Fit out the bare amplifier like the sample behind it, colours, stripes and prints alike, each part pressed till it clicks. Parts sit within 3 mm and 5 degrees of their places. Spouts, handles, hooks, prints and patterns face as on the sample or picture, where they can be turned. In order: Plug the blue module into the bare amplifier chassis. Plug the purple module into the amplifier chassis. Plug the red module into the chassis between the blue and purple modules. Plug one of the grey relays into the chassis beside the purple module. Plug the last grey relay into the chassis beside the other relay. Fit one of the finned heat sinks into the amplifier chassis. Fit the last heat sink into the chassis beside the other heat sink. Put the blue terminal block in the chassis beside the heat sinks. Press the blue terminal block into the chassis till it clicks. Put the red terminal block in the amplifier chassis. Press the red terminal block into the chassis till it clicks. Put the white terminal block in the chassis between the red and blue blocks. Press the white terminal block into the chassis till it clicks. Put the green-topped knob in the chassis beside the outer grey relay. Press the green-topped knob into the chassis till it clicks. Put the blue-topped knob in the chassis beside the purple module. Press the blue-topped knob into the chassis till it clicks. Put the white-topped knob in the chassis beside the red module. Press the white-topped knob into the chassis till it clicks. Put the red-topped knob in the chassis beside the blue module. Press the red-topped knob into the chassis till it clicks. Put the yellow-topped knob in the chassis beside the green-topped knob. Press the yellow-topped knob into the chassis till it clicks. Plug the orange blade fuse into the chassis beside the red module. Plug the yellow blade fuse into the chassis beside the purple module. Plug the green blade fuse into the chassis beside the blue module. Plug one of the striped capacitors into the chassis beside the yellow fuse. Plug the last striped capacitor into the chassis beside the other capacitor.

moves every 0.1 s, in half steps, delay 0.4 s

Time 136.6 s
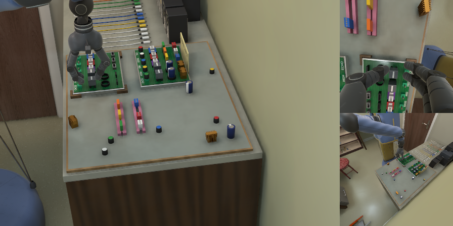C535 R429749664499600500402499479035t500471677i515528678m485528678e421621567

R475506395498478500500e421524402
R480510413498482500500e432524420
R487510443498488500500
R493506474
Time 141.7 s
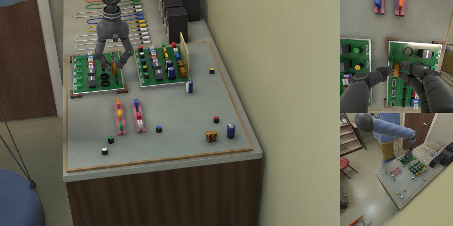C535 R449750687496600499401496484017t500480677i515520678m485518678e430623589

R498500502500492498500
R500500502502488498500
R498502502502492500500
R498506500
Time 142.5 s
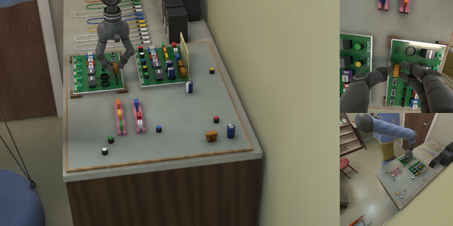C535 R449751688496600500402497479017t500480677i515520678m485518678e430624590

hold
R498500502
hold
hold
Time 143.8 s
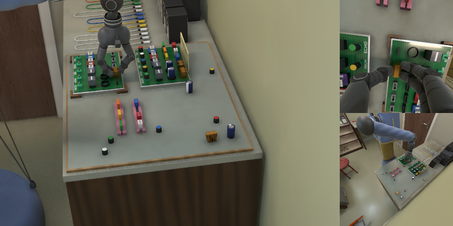C535 R449756687497600500402497479014t500482675i515519677m485518677e432628590

R498498502
hold
hold
Rt500519492i500484494m500484494
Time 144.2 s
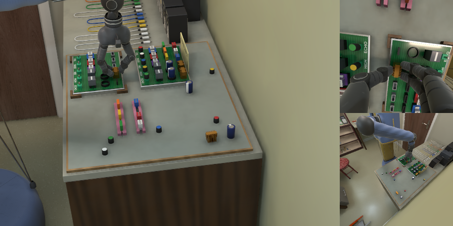C535 R449756687496600500402496479015t500482675i515520677m485518678e432628590

Rt500501500i500499500m500499500
Rt500499500i500501500m500501500
Rt500498500i500502500m500502500
Rt500497500i500503500m500503500
Rt500495500i500505500m500506500
Rt500494500i500505500m500506500
Ri500503500m500504500
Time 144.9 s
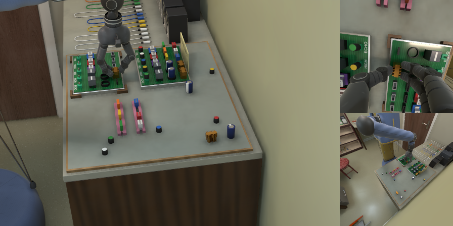C535 R449756687496600500402496479018t500480676i515521678m485520678e431628590

Rt500497501i500501500
hold
R498492502
R498484502
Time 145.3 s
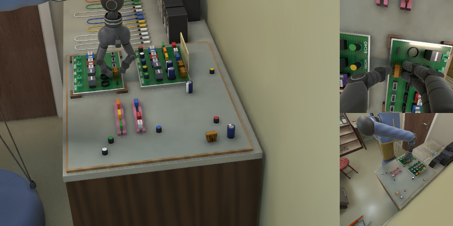C535 R449756688496600500402496479028t500475676i515526678m485525678e432628590

R500474498e494482498
R506466494500504500500
R521468477500512498500
R543484452498524498500
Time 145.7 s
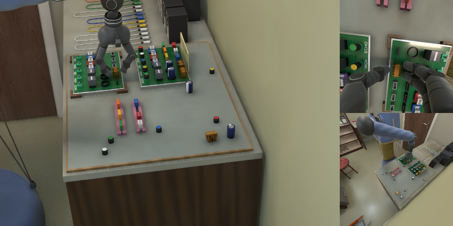C535 R449755687496600500402497479032t500472677i515527678m485527678e431628590

R562494431500536500500
R574500420500542500500
R579500414498544498500e483514445
R579498414498546498500e484512453
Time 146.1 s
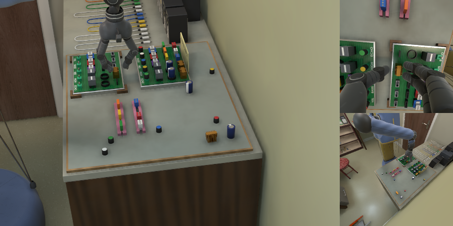C535 R453749683497600500401497486032t500472677i515527678m485527678e429624587

R579496414498546498500e486516457
R581498412498544498500e488518461
R581498412498544498500e490520467
R581496414498546498500e493522474
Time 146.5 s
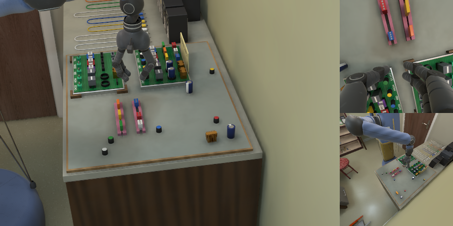C535 R470749665497600501402497518032t500472677i515527678m485527678e426626575

R579496414498546498500e497520482
R581496414496546496500e499518488
R581498412496546496500e504520496
R579498412498544498500e508522502
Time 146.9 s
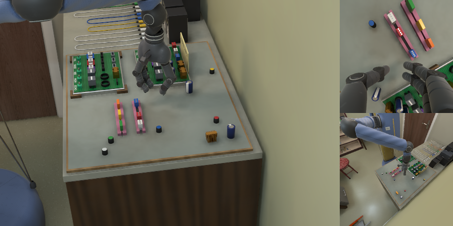C535 R488749645498600502414497551032t500472677i515527678m485527678e423630566

R581496414498544498500
R581498414496546498500
R576500420496542498500
R568508427496538498500
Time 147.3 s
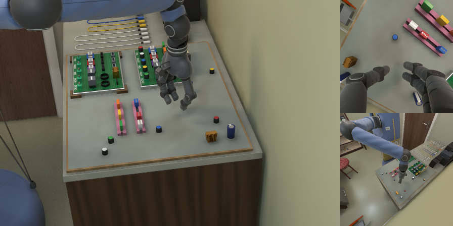C535 R506749625499600501437498577032t500472677i515527678m485527678e422633562

R549510446498528498500
R528508471498516498500
R511504491496508496500
hold
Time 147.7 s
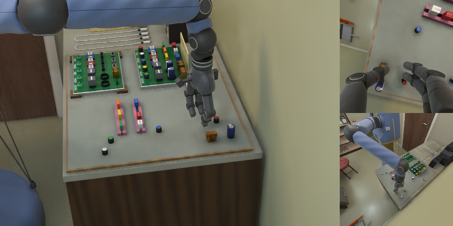C535 R524750606499600501466499594032t500472677i515527678m485527678e425638565

R498496502
hold
hold
R498506502500498500500
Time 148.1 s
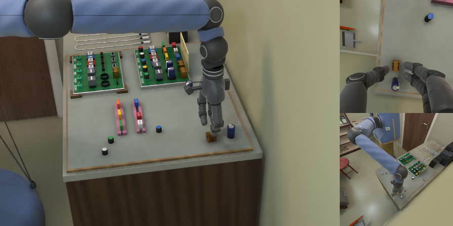C535 R530752599500600500477500597032t500472677i515527678m485527678e427642568

R496516502
R496522502500498500500
R498524502500498500500
R498520502500498500500e507516510
R496512502e507510510
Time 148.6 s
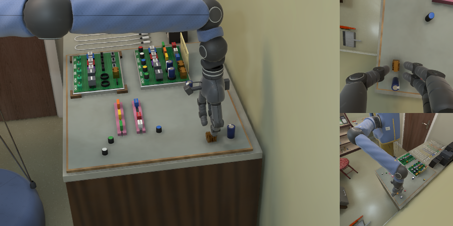C535 R530753599500600500476500597032t500472677i515527678m485527678e427643568

R498502502
hold
hold
hold
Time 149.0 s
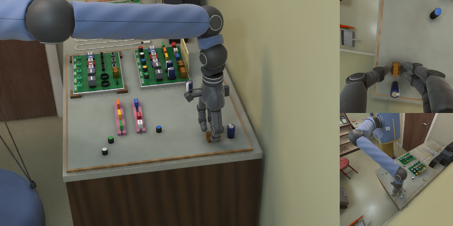C535 R530759599500600500475500597032t500472677i515527678m485527678e428645568

hold
R496496502
R496494502
hold
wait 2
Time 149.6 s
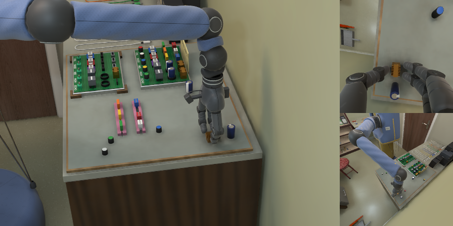C535 R530760599500600500475500597032t500472677i515527678m485527678e428645568

Rt500506500i500495500m500495500
hold
Rt500506500i500495500m500495500
Rt500506500i500495500m500494500
Rt500506500i500495500m500495500
Rt500501500i500495500m500498500
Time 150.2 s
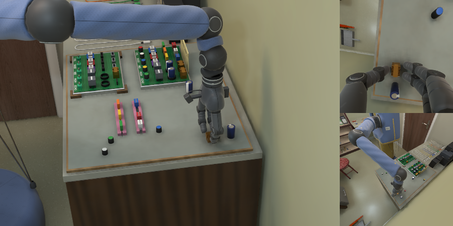C535 R530759599500600500475500597031t500473677i515526678m485526678e428645568

Rt500505498i500497499m500497499
Rt500509496i500495497m500493497
Rt500514494i500492496m500491496
hold
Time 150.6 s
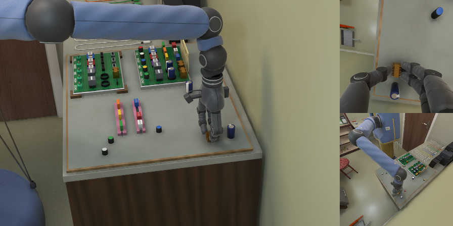C535 R530759599500600500475500597019t500479677i515521678m485520679e428645568

R496490502i500491497m500491497
R496480502
R487464511500494500500t500512496
R473448527500486500500
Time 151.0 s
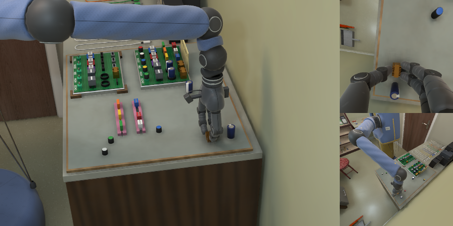C535 R530759599500600500475500597017t500480677i515520678m485520678e428645568

R454448546500476500500
R433464563502466502500
R418484576502458502500e487480483
R414494584502454502500e487478487
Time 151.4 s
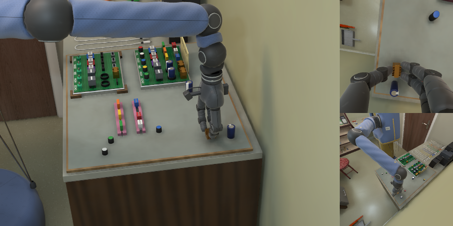C535 R529756600500600500473500596017t500481676i515520678m485520678e427643567

R411498586502454502500
R413498586502454502500
R412498584502454504500
R412498584502454504500
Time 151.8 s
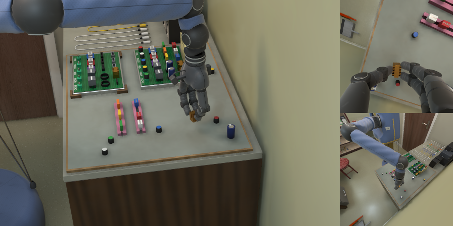C535 R515748613500600500450500587017t500481677i515520678m485520678e422635562

R411498586502454502500e505486516
R413498586502454502500
R413498586502454504500
R413498586502454504500
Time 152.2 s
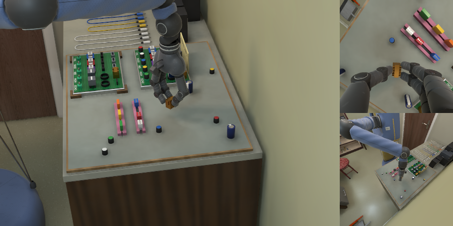C535 R496748631499600500423499564017t500481677i515520678m485520678e420631560

R413498586502454504500e514486539
R411498586500454504500
R418498580500456502500
R426504572502460502500
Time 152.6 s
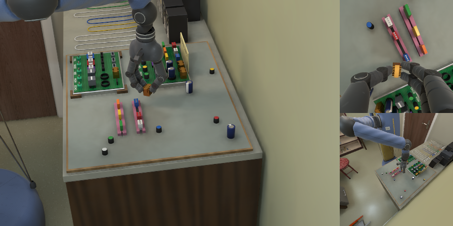C535 R477748650498600500406498534017t500481677i515520678m485520678e421627564

R443508553502470504500
R468506530500484502500
R487500515500494502500
R494498506502498502500
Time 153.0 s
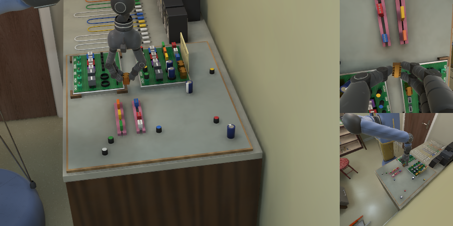C535 R459748668497600499400497500017t500481677i515520678m485520678e424624574

hold
hold
hold
hold
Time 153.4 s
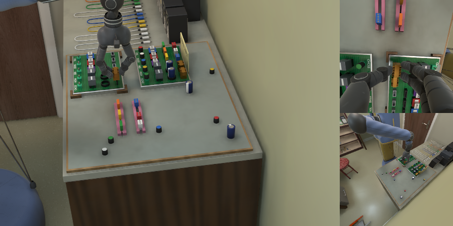C535 R451750675496600499401496484017t500481677i515520678m485520678e427624580

hold
R500498502
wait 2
R498498502
hold
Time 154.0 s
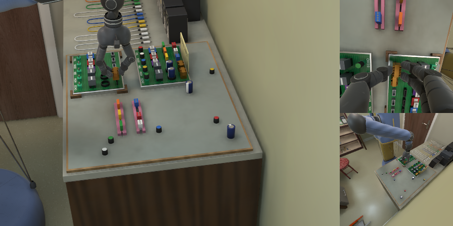C535 R450750676496600500401496484017t500481677i515520678m485520678e427624579

hold
R500500500500498500500
R502502500500496502500
R502504502
R500506502
R498508502
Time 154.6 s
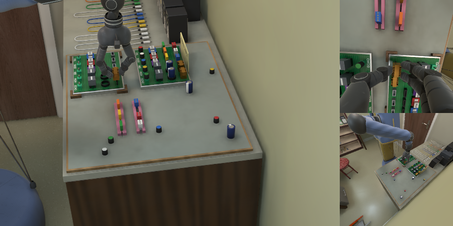C535 R451750676496600500401496484017t500481677i515520678m485520678e427624579

R496510502
R498510502
R498510502
hold
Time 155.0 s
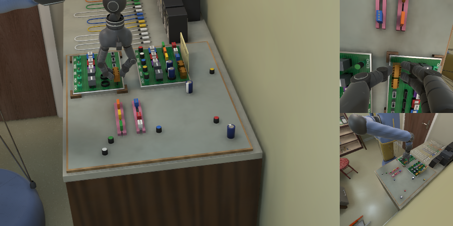C535 R451752675495600500402495482017t500481677i515520678m485520678e427625579

hold
hold
R498506502t500521491i500484495m500483494
R500516502t500533482i500474489m500473488e504510500
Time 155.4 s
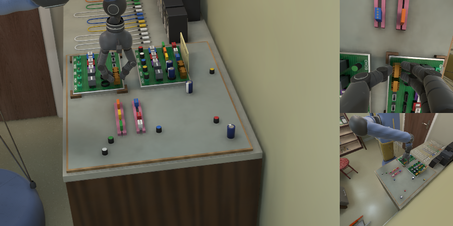C535 R451755675494600500402494482017t500481677i515520678m485520678e428627580

R500522502t500537479i500470487m500469486e504510500
R498526502t500536479
R498524502i500470487
R498522502500500500500
R498512502
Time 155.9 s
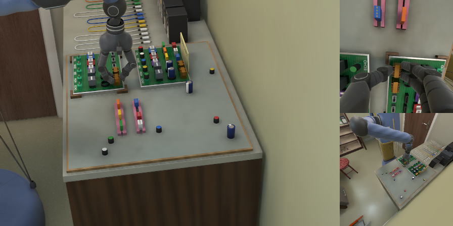C535 R451756675495600500402495482015t500482676i515520677m485519678e428628580

R498502502
R498498502
R498496502
hold
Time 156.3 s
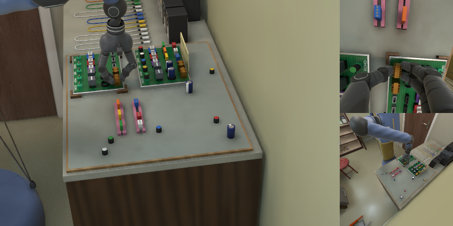C535 R451756675495600500402495482014t500483675i515520677m485520677e428628580

hold
Rt500519491i500484494m500484494
Rt500501500i500499500m500499500
Rt500499500i500501500m500501500
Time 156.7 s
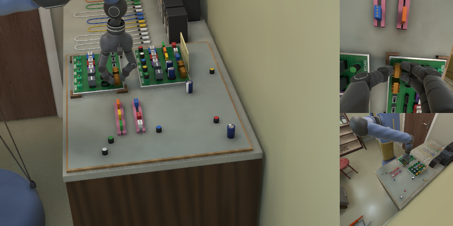C535 R451756675494600500402494482015t500483675i515520677m485520678e428628580

Rt500498500i500503500m500503500
Rt500497500i500503500m500503500
Ri500503500m500503500
Rt500498500
Rt500497500i500501500
Rt500497500
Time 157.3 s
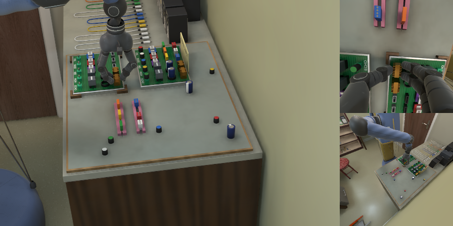C535 R451756675495600500402495482020t500480676i515522678m485522678e428628580

Rt500497500
R498492502
R498484502
R500474498
R502466492
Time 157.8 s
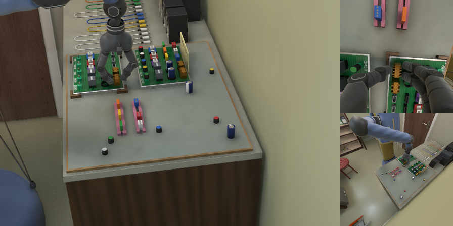C535 R451756675495600500402495482027t500476676i515525678m485525678e428628580

R513468475500500498500t500499501
R531482450
R544494426500502496500e477498447
R551500411e473500441
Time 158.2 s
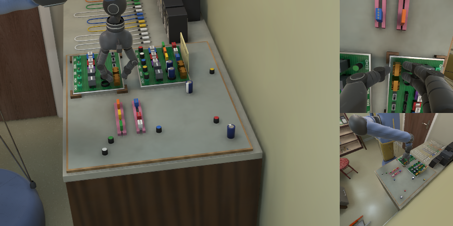C535 R452753675495600500402495482028t500474676i515525678m485525678e427626579

R551502411498502494500e473506443
R546510420e479514451
R535512442498500496500e486514465
R520510467e493510480
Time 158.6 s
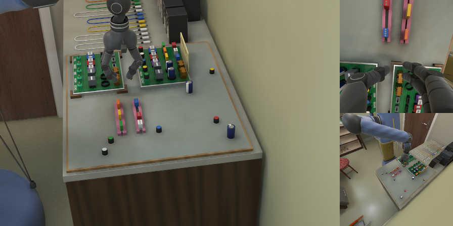C535 R458749664497600500401497483029t500473677i515525678m485525678e423624571

R507504488e498508492
Re500502498
hold
hold
